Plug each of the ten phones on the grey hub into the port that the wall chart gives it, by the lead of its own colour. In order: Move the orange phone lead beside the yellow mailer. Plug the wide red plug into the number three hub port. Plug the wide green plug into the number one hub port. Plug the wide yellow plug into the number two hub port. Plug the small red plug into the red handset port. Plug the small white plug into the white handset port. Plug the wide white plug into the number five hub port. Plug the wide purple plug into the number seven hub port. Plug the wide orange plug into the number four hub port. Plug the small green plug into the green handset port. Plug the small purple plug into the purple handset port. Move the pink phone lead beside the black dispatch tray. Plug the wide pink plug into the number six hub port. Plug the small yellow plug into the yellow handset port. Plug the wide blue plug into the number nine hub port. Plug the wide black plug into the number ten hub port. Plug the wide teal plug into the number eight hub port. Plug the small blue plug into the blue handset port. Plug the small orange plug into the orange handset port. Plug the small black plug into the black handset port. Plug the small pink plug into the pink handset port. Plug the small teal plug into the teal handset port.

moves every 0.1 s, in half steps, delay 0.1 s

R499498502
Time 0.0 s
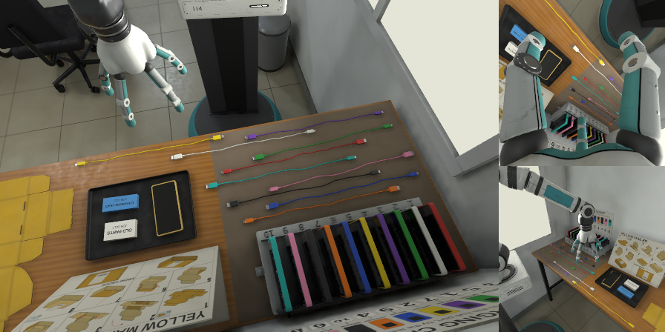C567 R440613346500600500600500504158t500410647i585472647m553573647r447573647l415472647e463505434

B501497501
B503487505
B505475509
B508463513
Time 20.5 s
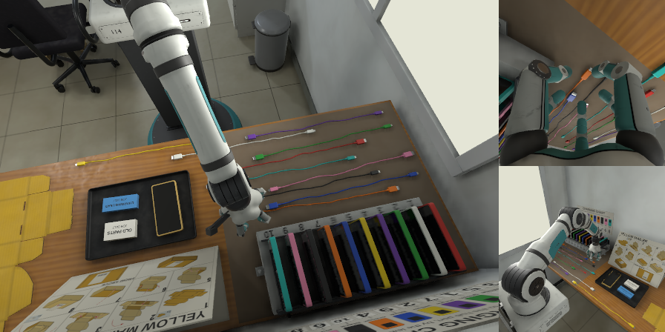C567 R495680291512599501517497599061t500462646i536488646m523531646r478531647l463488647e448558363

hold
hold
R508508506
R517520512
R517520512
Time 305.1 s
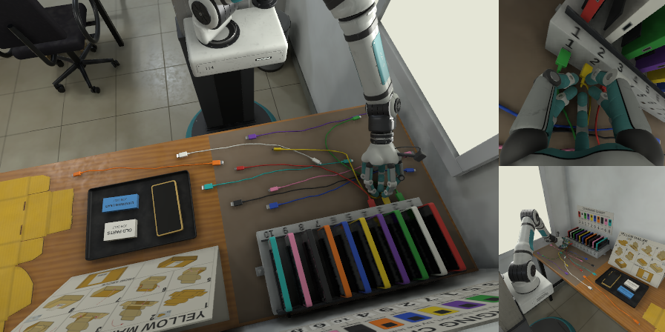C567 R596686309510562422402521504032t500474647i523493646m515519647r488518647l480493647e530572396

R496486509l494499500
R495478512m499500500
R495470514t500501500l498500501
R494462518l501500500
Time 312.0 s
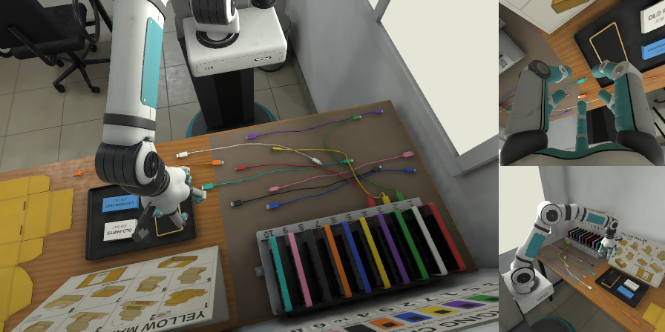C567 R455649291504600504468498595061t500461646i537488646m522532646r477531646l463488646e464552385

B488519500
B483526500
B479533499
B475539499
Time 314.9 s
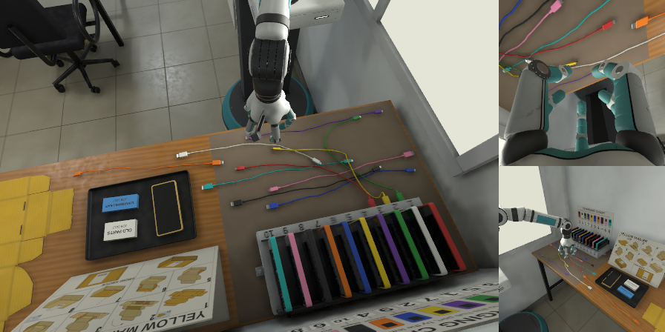C567 R510657346504600503468498595061t500461646i537488646m522532646r477531646l463488646e519558439

R499544502e500544498
R499532502e500540500
R500516502e500528502
hold
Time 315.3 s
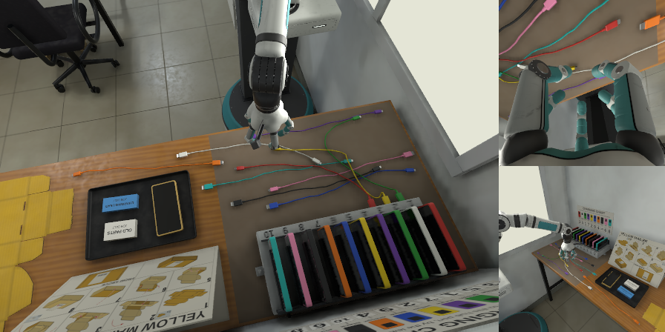C567 R510664346504600504468498595061t500461646i537488646m522532646r477531646l463488646e519565439

hold
hold
hold
R483512490500504498500
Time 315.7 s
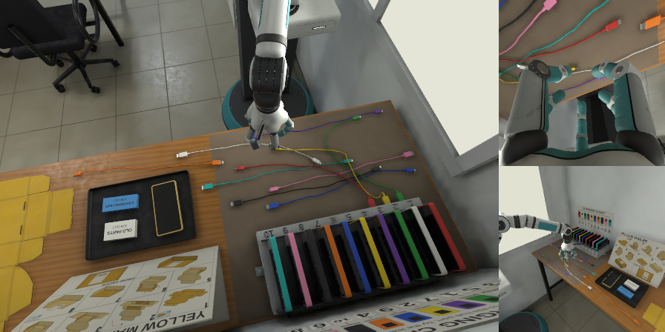C567 R510664346504600504468498595061t500461646i537488646m522532646r477531646l463488646e519567439

R465526476501510498500
R445542460503516495500
R434550450502520493500
R435550454502522493500
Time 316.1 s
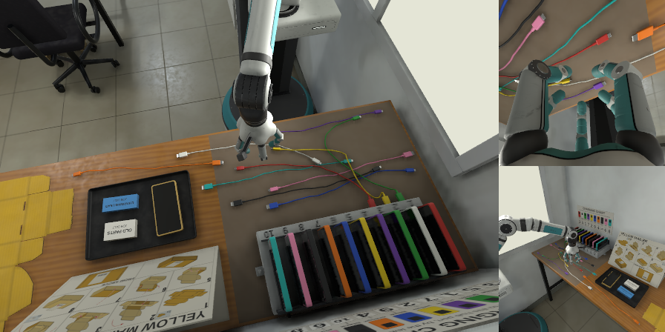C567 R499672338508600505479497598061t500461646i537488646m522532646r477531646l463488646e513576429

R447542462501518496500
R460530471500512498500
R473520482500508498500
R487510491
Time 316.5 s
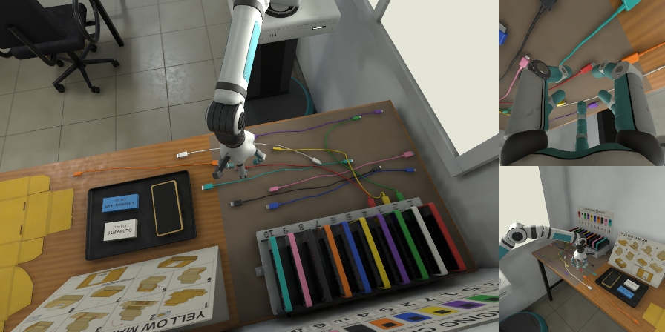C567 R491679331511599505488496599061t500461646i537488646m522532646r477531646l463488646e508584422

R496502499500502500500
hold
R500498502
hold
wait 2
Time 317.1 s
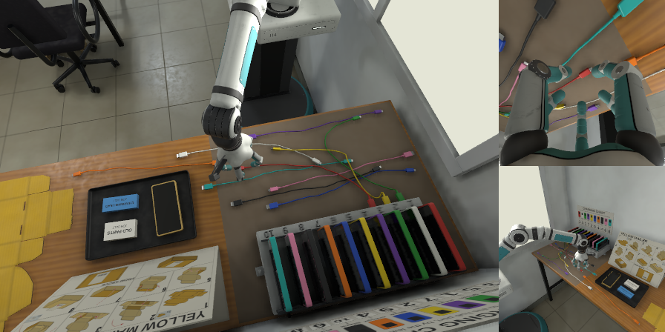C567 R490680330511599505490496599061t500461646i537488646m522532646r477531646l463488646e507586421

hold
hold
R502498501
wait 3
R510510506498512500500
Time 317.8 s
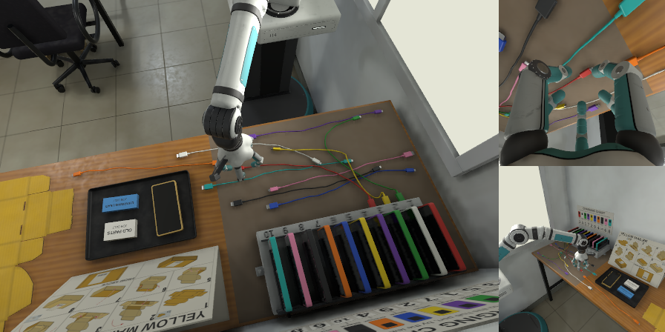C567 R490680330511599505490496599061t500461646i537488646m522532646r477531646l463488646e507586421

R518520508498524500500
R519520510500522500500
R512516507500516500500
R507518504500510500500
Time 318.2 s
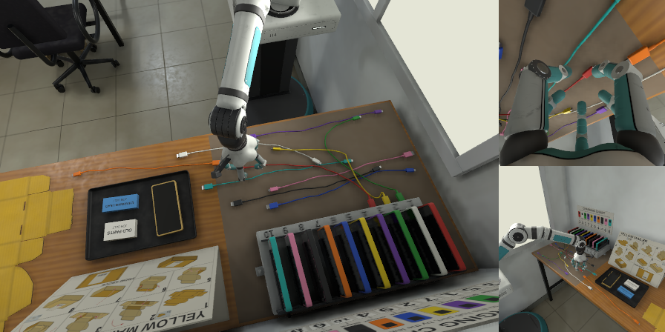C567 R493685331512599503505496600061t500461646i537488646m522532646r477531646l463488646e508585422

R503522503
R500520502
R500516500
R500510502
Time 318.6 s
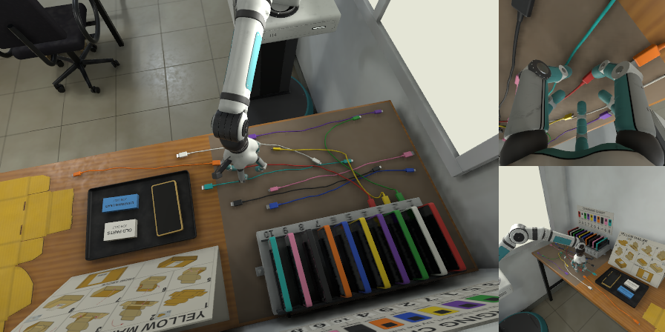C567 R493689331511599503507497600061t500461646i537489646m522532646r477531646l463488646e508586421

hold
Ri501499502
hold
Rt500501500m499499500r501499500l501500500
R503508503500498500500t500505500i497500501m498496500r503496500l504501500
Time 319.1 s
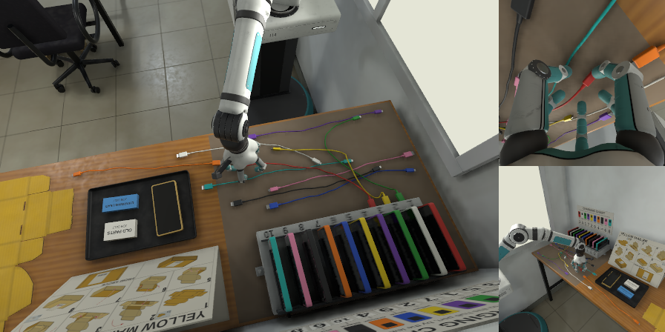C567 R493689331511599502507497600061t500461646i536489646m522532646r477531646l463488646e508586421

R503508505499496502500
R505508505499496502500t500505500i497500501m498496500r503496500l504501500
R505508505500496502500t500505500i497500501m497496500r503496500l504501500
R505508505500494502500t500505500m497496500r503496500l504501500
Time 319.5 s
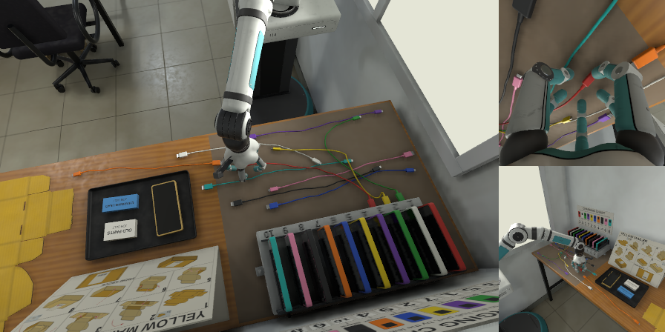C567 R493689331508600501505499600052t500467646i536489646m520528646r480527646l467489646e509585421

R504510507500494502500t500505500m497496500r503496500l504501500
R504510507500496502500t500505500i496500500m497496500r503496500l504502500
R504510507500496502500t500505500m497496500r503496500l504502500
R505510505500496502500t500505500m497496500r503496500l504502500
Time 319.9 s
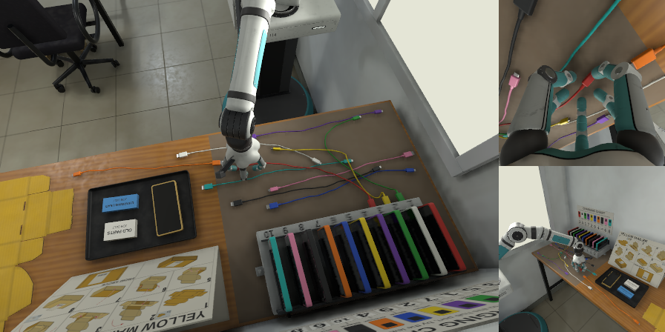C567 R493690332503600500501500600039t500474646i535489646m517523647r484522647l472491646e510584422

R505510505499496502500t500505500m497496500r503496500l504501500
R506510507499496502500t500505500i496500501m497496500r503496500l504501500
R504510507500496502500t500505500i501498501m497496500r503496500l504501500
Rt500505500m497496500r503496500l504501500
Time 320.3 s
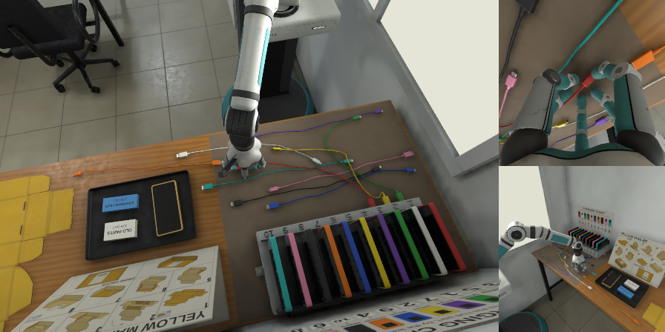C567 R493690332500600499499501600029t500479647i535489646m514519647r486518647l476492646e511583423

R505508505502498500500t500505500m497496500r503496500l504501500
Rt500505500i501499501m497496500r503496500l504501500
Rt500505500i501499501m497496500r503496500l504502500
Rt500505500m497496500r503496500l504502500
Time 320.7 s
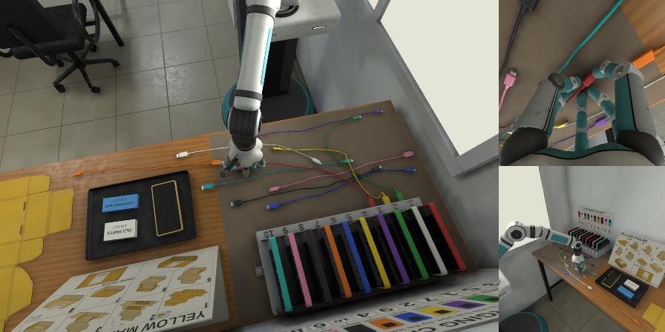C567 R494690332498600499498501600016t500486647i537489646m510514647r490513647l480494646e512583423

Rt500505500m497495500r504495500l504502500
Ri501498501m496495500r504495500l505501500
Rt500500499m496495500r504495500l505501500
R499506504m496495500r504494501l505501500
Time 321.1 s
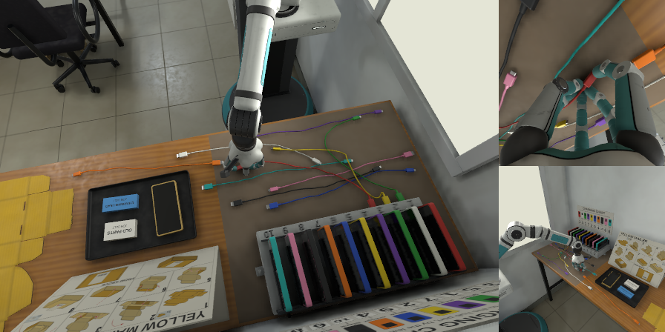C567 R494690332499600499498501600007t500490647i538488646m507510648r493509647l484495647e512583423

Rt500498500m498498500r505494501l505502500
Rm499500498l506502499
R498508500m498500498r504495499l506503499
R498508500r505495497l507503499
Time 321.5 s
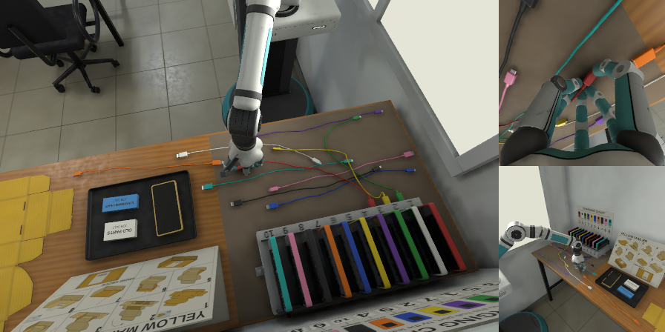C567 R494690332500600500498500600005t500487647i539487647m508508648r496505650l488495648e512583423

Rr504495497l508504501
R499506502l509504500
R497504503l511505498
R497504503
